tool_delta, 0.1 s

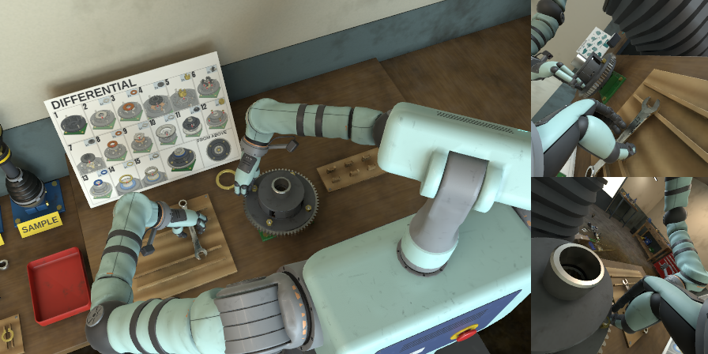R -57 1085 626, 0 100 0, -55 0 -83, 0, tips 9 32 104, 14 48 105, 5 37 63. L -197 1156 550, 4 100 5, -94 6 -34, 26, tips 12 -20 105, 17 -58 105, 4 -58 105. Base. Camera 1180, -1 85 52, 100 1 0

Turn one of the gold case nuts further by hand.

R502481501500500500500t503498501i500499499m500500500 L500499500500500500499t500500500i500500500m500500500 B500500500
